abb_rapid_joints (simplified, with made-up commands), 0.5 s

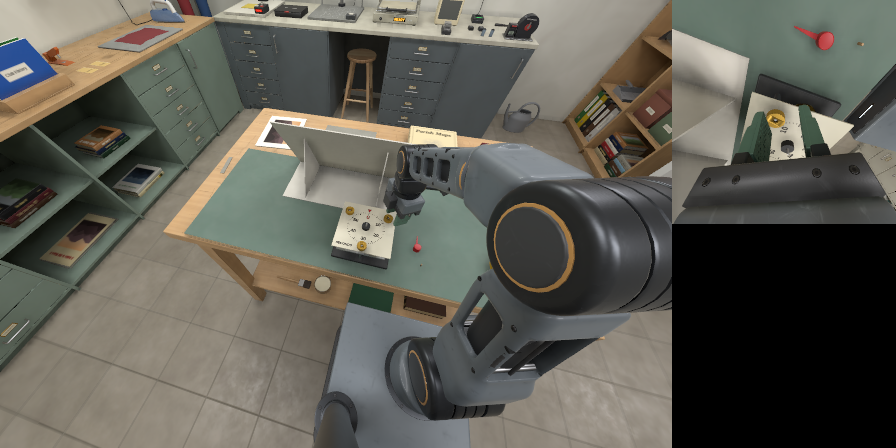R joints -17 8 118 0 54 76, 415 111 125, 0 0 -100, -86 -52 0, 36. Torso joints 474. Camera 9 184 630, 55 14 -83, 25 -97 0
MoveAbsJ [-17.4,7.9,118.3,0.0,53.5,76.4], v10, fine, tool0;
g_MoveTo 36.4;
Set_torso [474.0];

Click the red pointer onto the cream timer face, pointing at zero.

MoveAbsJ [-7.2,6.9,128.2,0.0,44.9,18.8], v200, fine, tool0;
